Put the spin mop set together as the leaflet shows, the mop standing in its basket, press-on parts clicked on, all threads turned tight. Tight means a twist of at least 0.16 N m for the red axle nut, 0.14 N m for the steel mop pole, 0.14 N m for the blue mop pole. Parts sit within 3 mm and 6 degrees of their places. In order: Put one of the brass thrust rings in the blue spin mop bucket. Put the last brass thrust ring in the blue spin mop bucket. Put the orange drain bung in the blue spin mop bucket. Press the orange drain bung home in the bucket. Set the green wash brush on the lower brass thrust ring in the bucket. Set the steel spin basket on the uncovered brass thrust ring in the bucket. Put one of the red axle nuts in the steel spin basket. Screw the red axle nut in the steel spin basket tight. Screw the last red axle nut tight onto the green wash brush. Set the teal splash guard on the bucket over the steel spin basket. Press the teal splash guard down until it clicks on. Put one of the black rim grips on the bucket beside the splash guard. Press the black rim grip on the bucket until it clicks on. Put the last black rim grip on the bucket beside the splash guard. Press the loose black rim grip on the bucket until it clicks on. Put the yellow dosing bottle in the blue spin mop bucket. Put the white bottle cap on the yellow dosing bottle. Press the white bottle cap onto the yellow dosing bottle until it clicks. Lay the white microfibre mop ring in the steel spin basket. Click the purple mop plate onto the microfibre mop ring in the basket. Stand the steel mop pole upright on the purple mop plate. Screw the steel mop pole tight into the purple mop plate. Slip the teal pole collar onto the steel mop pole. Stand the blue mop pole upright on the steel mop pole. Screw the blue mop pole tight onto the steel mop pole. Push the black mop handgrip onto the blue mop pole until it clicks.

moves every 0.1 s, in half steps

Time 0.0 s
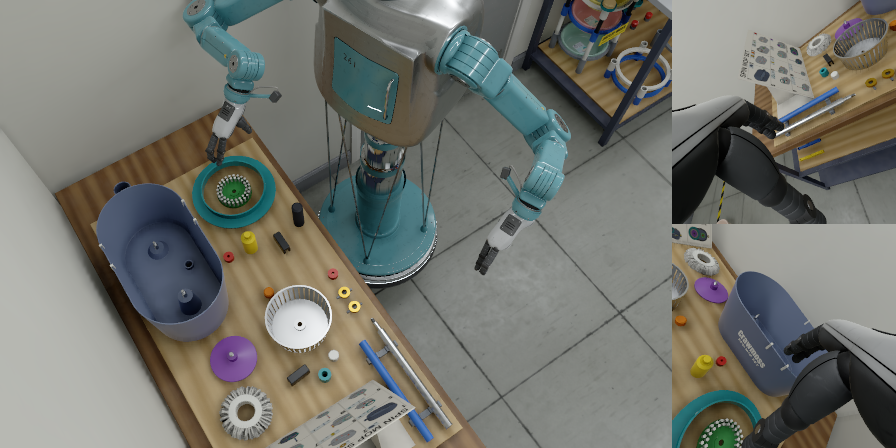C563 R427861492500600500437500422096t515488623i521606624m504606625e407834573 L585868422500600500563500578096t515512623i521394624m504394625e623856496

hold
R500484500
R500456500
R500432500
R500418500e490458475
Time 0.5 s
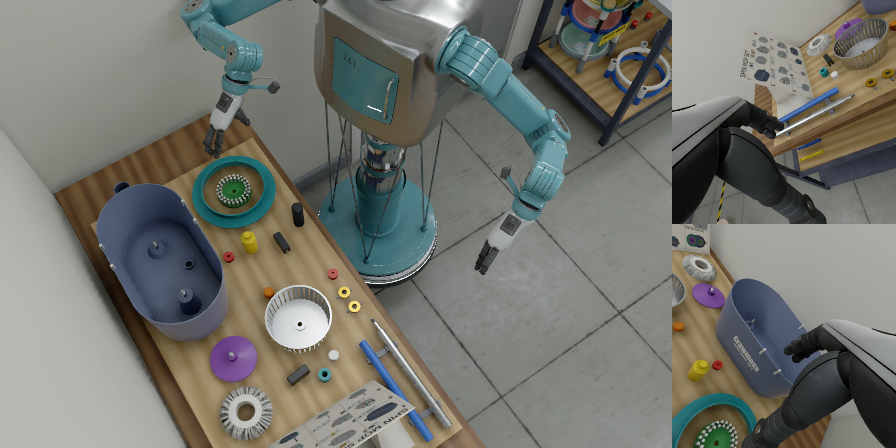C563 R427850492500600500437500422096t515488623i521606624m504606625e406831570 L585868422500600500563500578096t515512623i521394624m504394625e623856496

R500422500e485442479
R500434500e485440486
R500458500e491458492
R500480500
hold
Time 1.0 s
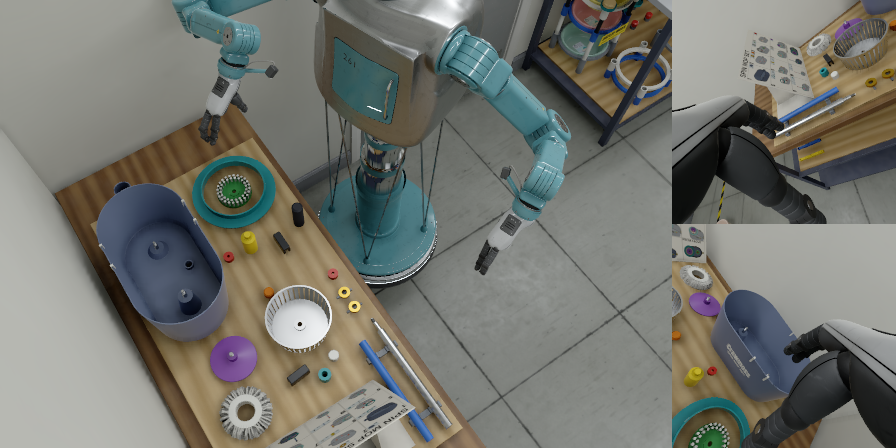C563 R427838492500600500437500422096t515488623i521606624m504606625e404820567 L585868422500600500563500578096t515512623i521394624m504394625e623856496

hold
R500496500
R501474498e494468498
R501448498e490436501
R500426500e492414502
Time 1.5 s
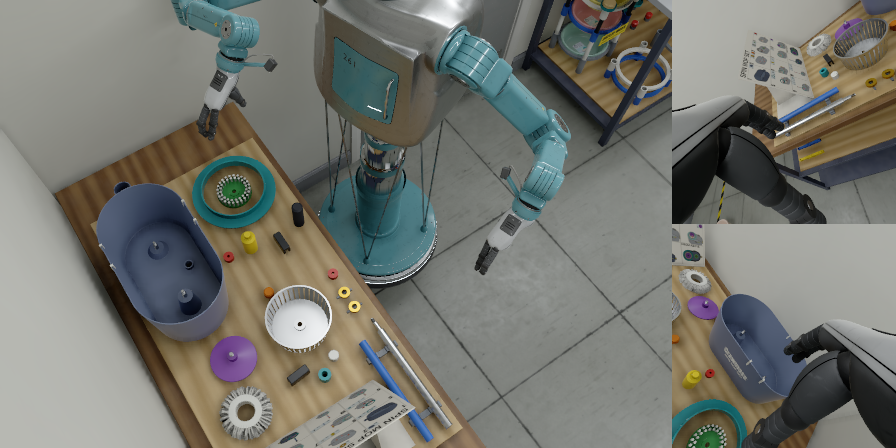C563 R427831492500600500437500422096t515488623i521606624m504606625e403813566 L585868422500600500563500578096t515512623i521394624m504394625e623856496

R500418500e495408504
R500426500e499424502
R500440500e506442502
R500466500e502466504
Re500488504
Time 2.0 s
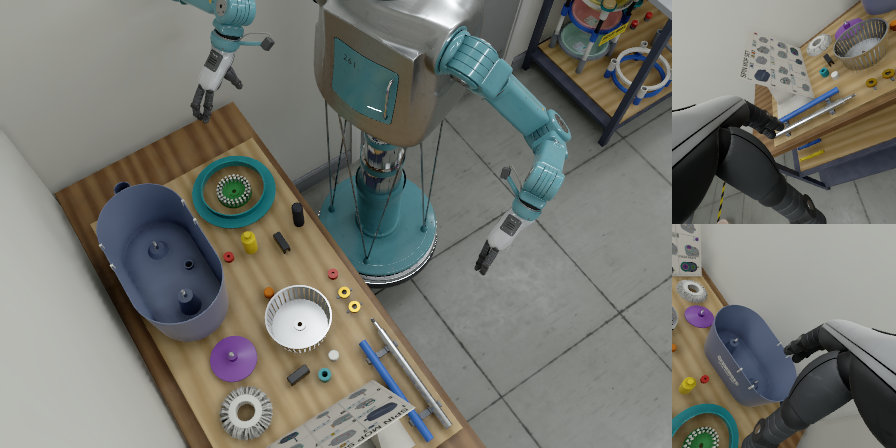C563 R427816492500600500437500422096t515488623i521606624m504606625e403795567 L585868422500600500563500578096t515512623i521394624m504394625e623856496

hold
hold
hold
hold
B502502505
B507509519
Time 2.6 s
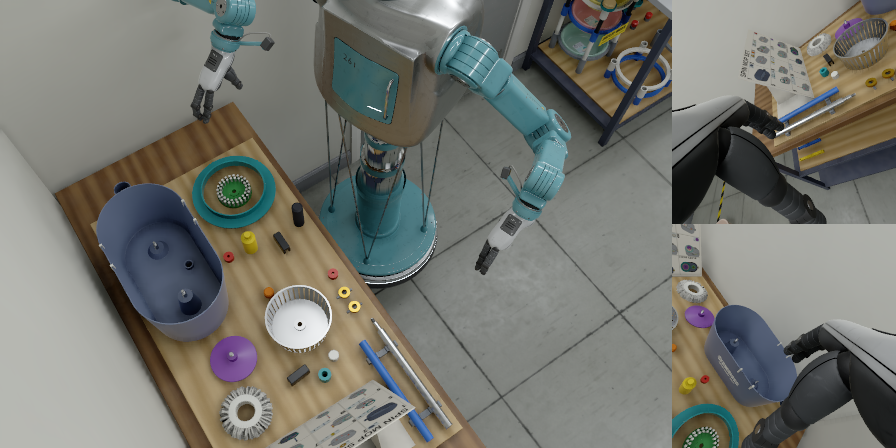C563 R427816492500600500438500422096t515488623i521606624m504606625e403795566 L586868422500600500562500578096t515512623i521394624m504394625e623856496

B512518536
B517525550
B519528557
B519527555
B515522545
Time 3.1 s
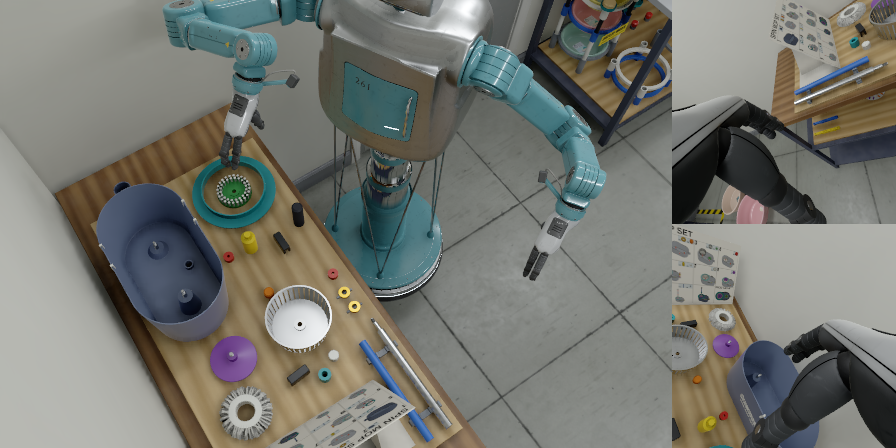C563 R445816459500600500453500412096t515488623i521606624m504606625e407795528 L614869419500600500547500588096t515512623i521394624m504394625e637856500

B510514528
B504506513
B505505514
B512511529
B520518546
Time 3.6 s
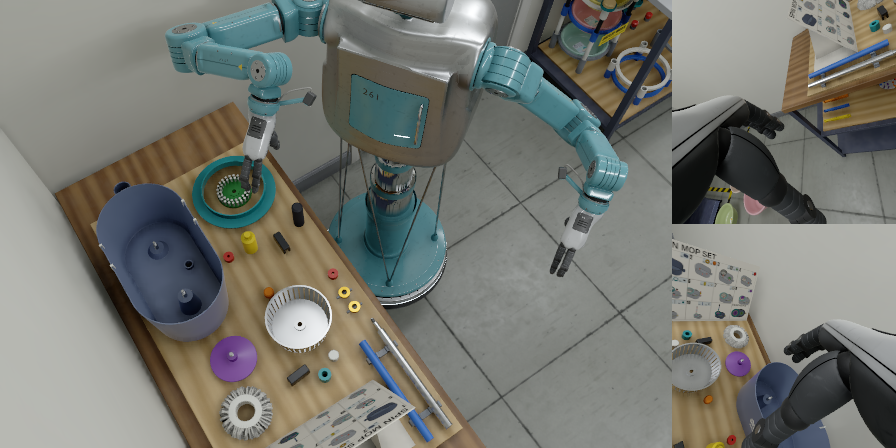C563 R455816446500600499462500408096t515488623i521606624m504606625e412795509 L627868422500600499538500592096t515512623i521394624m504394625e643856503

B525523555
B525524556
B522520550
B515514536
B507507517
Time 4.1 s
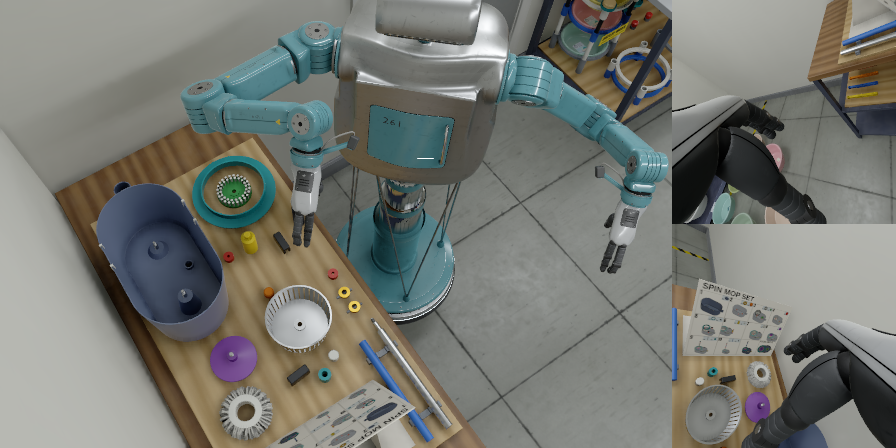C563 R481816415500600500480500402096t515488623i521606624m504606625e425795471 L653869424500600500520500598096t515512623i521394624m504394625e653856508

B505503511
R497498505 B511505522
B521511540
B528516552
B531518557
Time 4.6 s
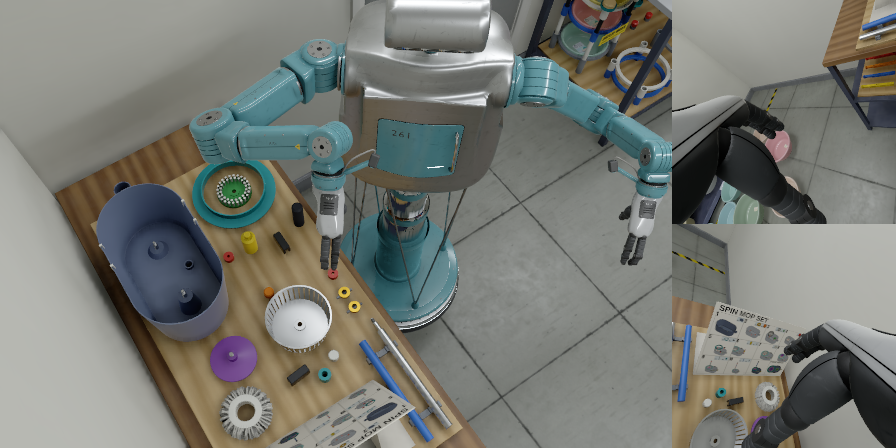C563 R495816400500600500491500400096t515488623i521606624m504606625e434795449 L666868429500600500509500600096t515512623i521394624m504394625e656856512

B528516552
B521512540
B511506522
hold
hold
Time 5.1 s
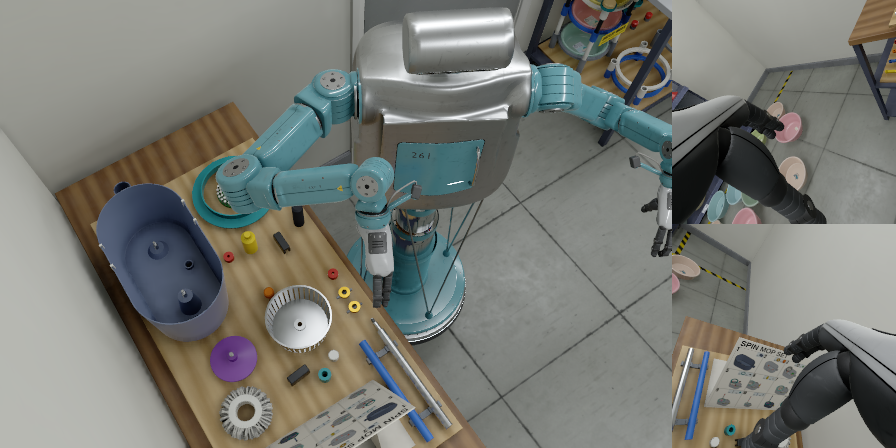C563 R514816384500600500504500400096t515488623i521606624m504606625e447795425 L680869434500600500496500600096t515512623i521394624m504394625e660856516

hold
hold
hold
hold
hold
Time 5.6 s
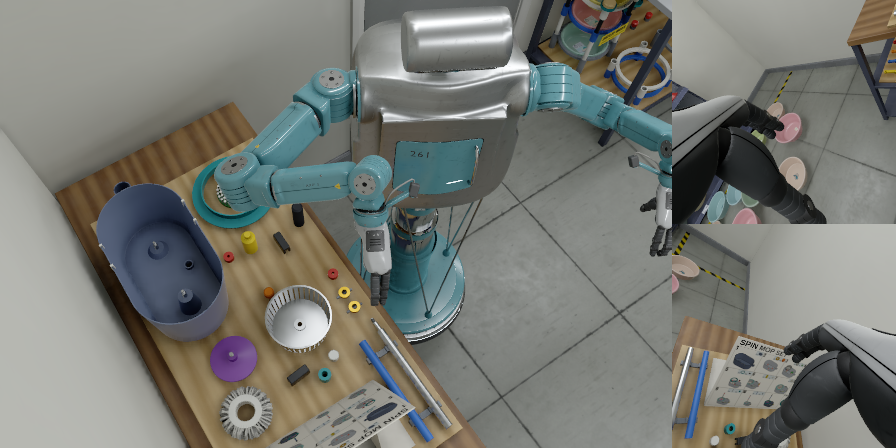C563 R513816385500600500503500400096t515488623i521606624m504606625e446795426 L679869434500600500497500600096t515512623i521394624m504394625e659856516

hold
R503504499500498500500
R508512495500496500500e504512493
R514524492499492502500e512530489
R521536490501486503500e517544485
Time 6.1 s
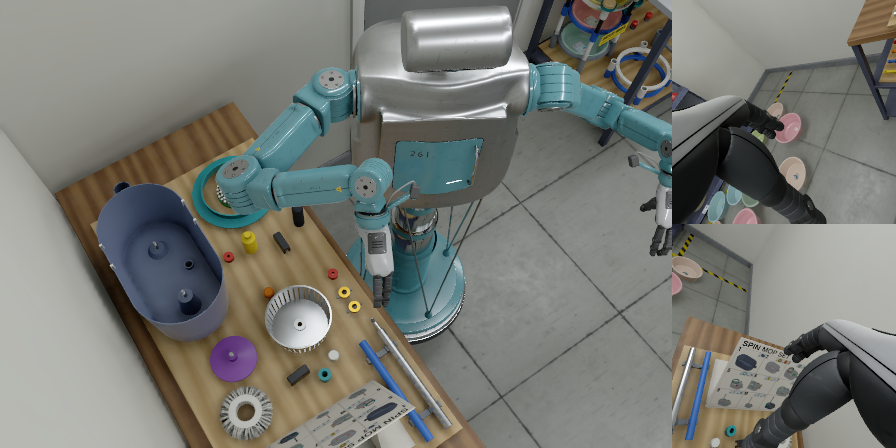C563 R515818384500600500506500400096t515488623i521606624m504606625e447798425 L679868434500600500497500600096t515512623i521394624m504394625e659856516

R526546488501482503500e522556483
R531556489499480502500e523570486
R534564491497478501500e524582492
R533570493497478501500e528590497
R532574494498482499500e531596503
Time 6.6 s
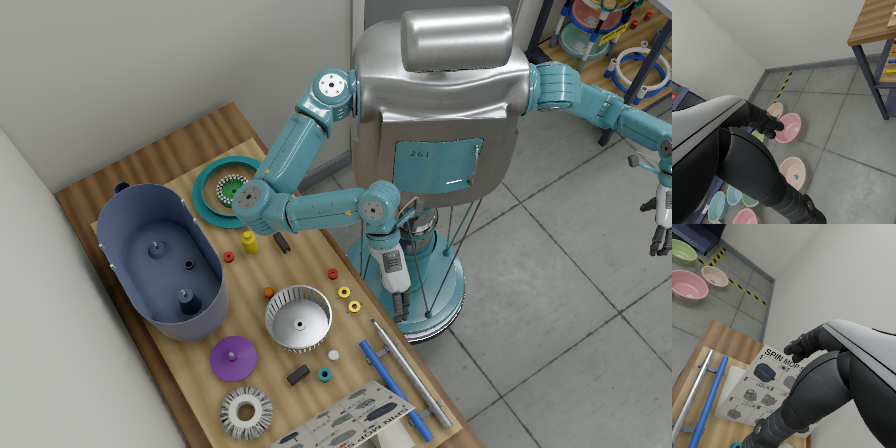C563 R523834381498600499525499403096t515488623i521606624m504606625e454817422 L679868434500600500497500600096t515512623i521394624m504394625e659856516

R528576497501484498500e533598511
R523572501501486498500e531596522
R517570504499490497500e529588528
R513564506499492497500e525578532
R508556505e521566530
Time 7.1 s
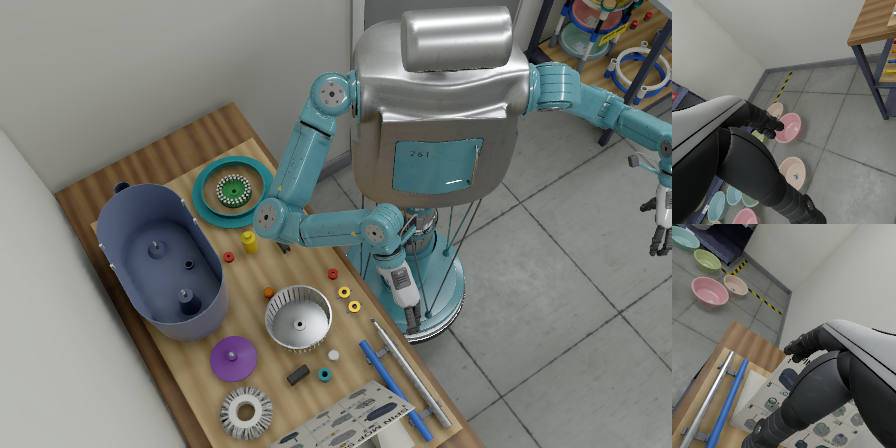C563 R529853382500600499536499407096t515488623i521606624m504606625e461842428 L679868434500600500497500600096t515512623i521394624m504394625e659856516

R504544505502498501500e519550526
R500532504502498501500e513536520
R500518504e506520513
hold
hold
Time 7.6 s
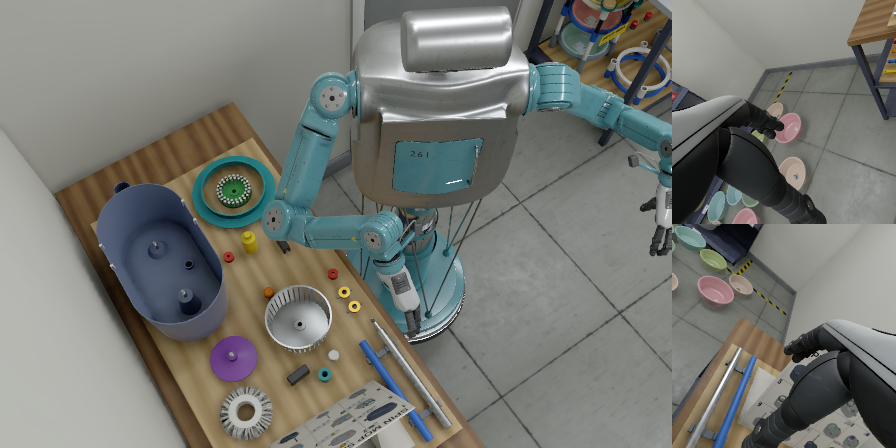C563 R529860383500600500537500407096t515488623i521606624m504606625e464850432 L679868434500600500497500600096t515512623i521394624m504394625e660856516

hold
Lm500501500
Li498500500m500515500
Li496500500m500547485
Li495500500m501556465
Li496500500m502544453
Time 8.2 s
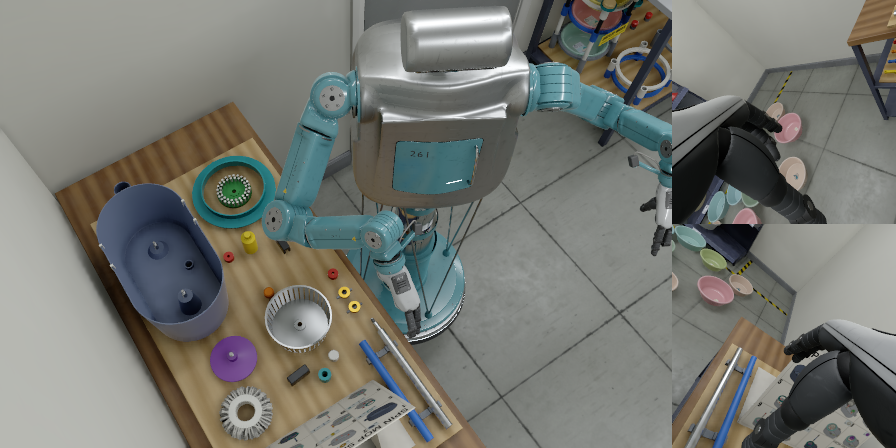C563 R529860383500600500537500407096t515488623i521606624m504606625e464850432 L679868434500600500497500600077t515512623i517395624m505446603e660856516

Lm502519463
hold
Lm501502493
Lm500501498
Rm500499500
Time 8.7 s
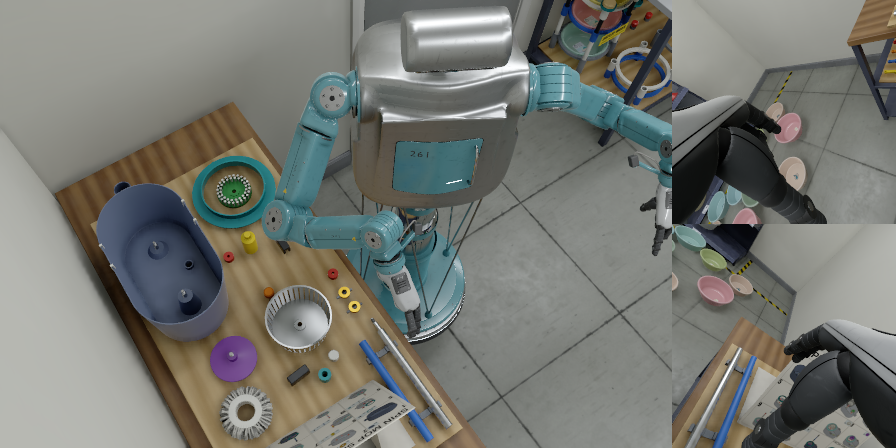C563 R529860383500600500537500407096t515488623i521606624m504606625e464850432 L679868434500600500497500600071t515512623i516395624m506457575e660856516

Ri498500500m500485500
Ri496500500m500453485
Ri495500500m501444465
Ri496500500m502456453
Rm502480463
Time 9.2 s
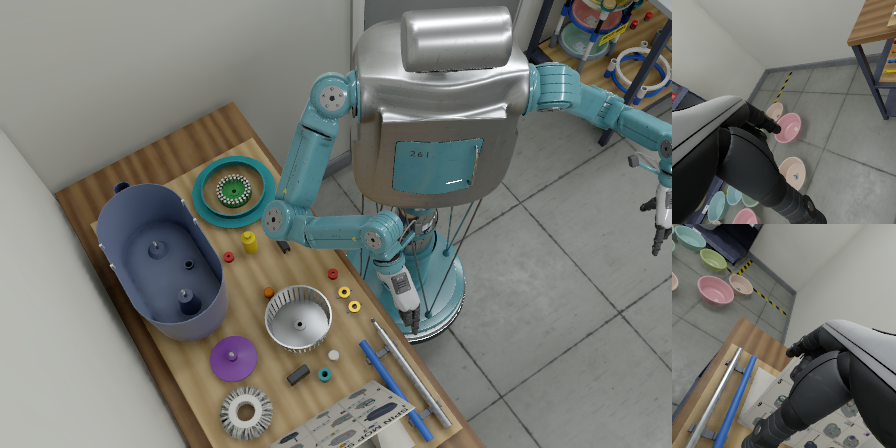C563 R529860383500600500537500407073t515488623i516605624m505546586e464850432 L679868434500600500497500600071t515512623i516395624m506457575e660856516

Rm501494481
hold
Rm500500498
R497508505500502500500t500505501i500490501 L494494498t500495501i500510501
R490522512500506500500t500511501i500484501 L484482495t500489501i500516501
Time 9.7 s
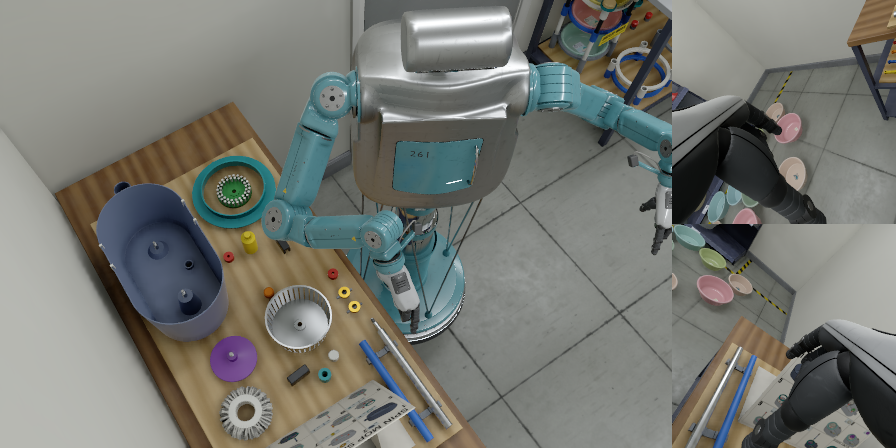C563 R529861384500600500536500407066t515490624i516600625m506544575e464850433 L678868434500600500496500600066t515510624i516400625m506457575e660856516

R482536522500512500500t500512501i500484501 L465492487500502500500t500489501i500516501
R476546527500516500500t500513500i500487500 L440524479t500487500i500513500
R474554533500518500500t500512500i500487500 L420550473500502500500t500488500i500513500
R469560537500518500500t500513500i500489500 L412560470t500487500i500513500
R468564539500520500500t500513500i500495500 L408560470t500487500i500511500
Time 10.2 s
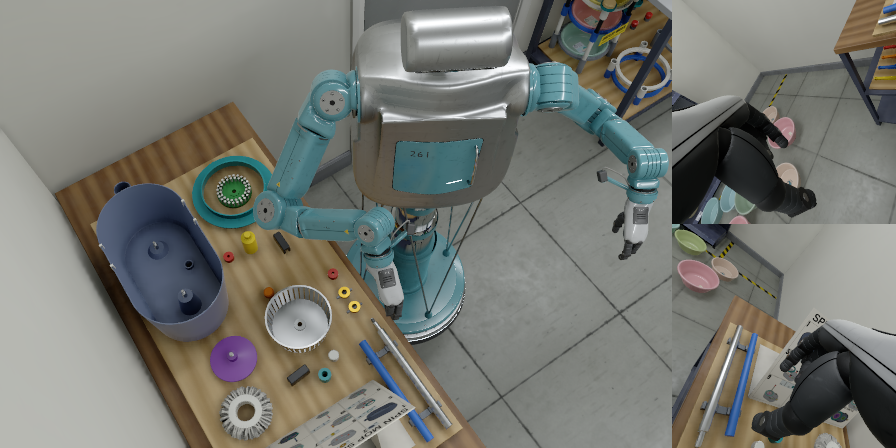C563 R522875392500600500522500402036t515510624i516578625m506544575e458857443 L660877428500600500498500600036t515490624i516423625m506457575e656860515

R467566541500520500500t500504500i500496500m500500499 L405558471t500488500i500505500
R467566541500520500500t501519497i502479496m500500497 L404556472499496502500t500501500i500501500
R467564541500520500500t500501500i500499500m500500499 L405556475499492502500t501489499i501513498m500500498e440542486
R467564541500520500500t500504500i500497500 L406554481500488500500t500501500i500501500m500499500e429542486
R467564541500520500500t499495501i498510502m500500502 L409552483500486500500t500496500
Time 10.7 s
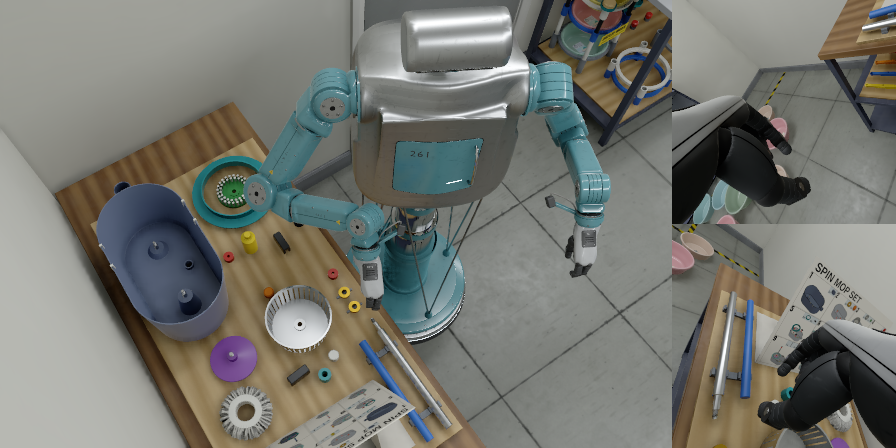C563 R513892403501600500503500400023t515519624i516571625m506544573e450863460 L635892421500600500491500600022t516481624i516431625m506456574e642870512

R467564541500520500500 L421546486500486500500t500491499i500505499m500499500
R467564541500520500500i499504500 L438538489500488500500t499498500i499498500m500501500
R467566541501520503500t500499500i500502500 L460524496m500501500
R467566541502520501500 L482510498
R467564541500518500500e484496547 L497502501500498500500
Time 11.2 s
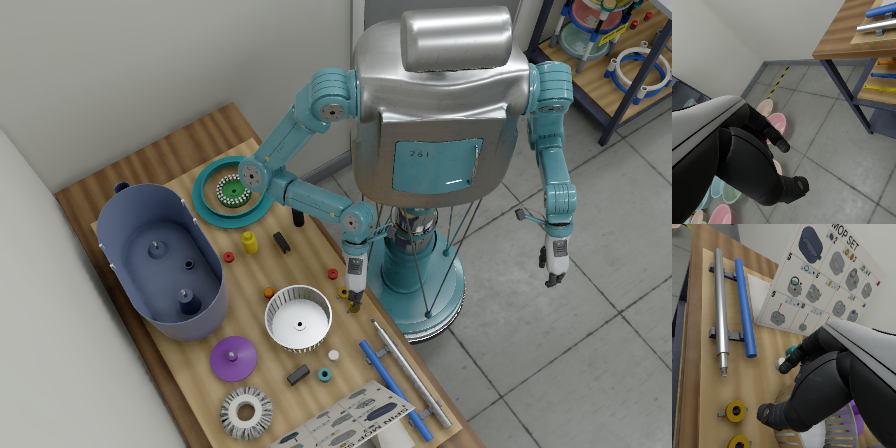C563 R504910414500600500484500401027t515518624i515576625m506544574e446864476 L623899419500600500484500599021t515479624i515428625m506457574e629875510

R468564539500518500500e487496544
R470560536500518500500e494500539 L500500500
R474554533500516500500e497500534
R478546527500514500500
R482536522500512500500
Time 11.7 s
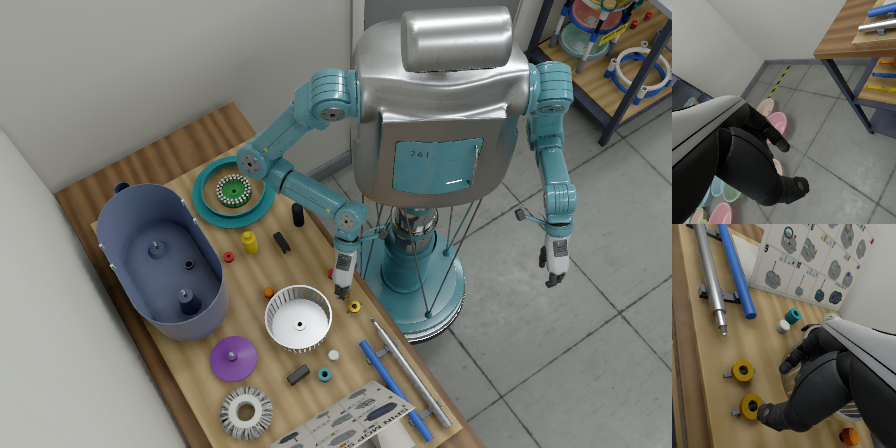C563 R497924422500600500470500405027t515517624i515576626m506544574e443864486 L623899419500600500483500599022t515479624i515428625m506457574e629875510

R489524514
hold
R499502502
hold
hold
R500520500500502500500
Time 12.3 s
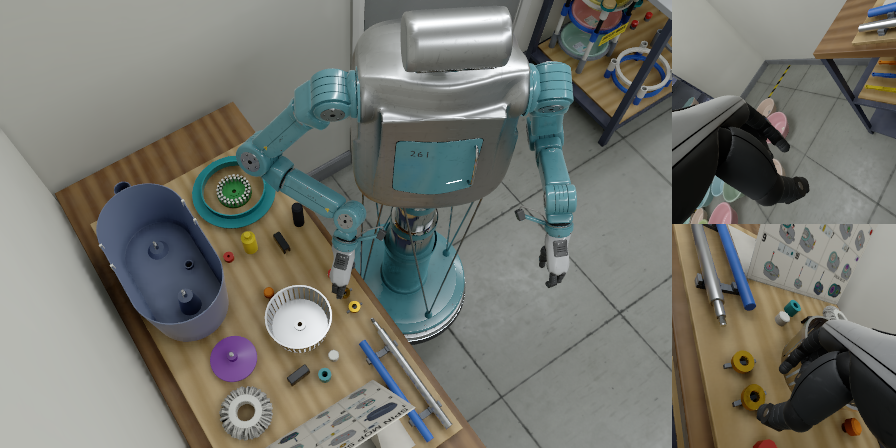C563 R496927424500600500468500405027t515517624i515576626m506544574e443864488 L623899419500600500483500599022t515479624i515428625m506457574e629875510

R502540501
R502544501
R500536500t500501500i500499500
R500532500t500505500i500495500m500500499
R500530500t500502500i500498500m500500499
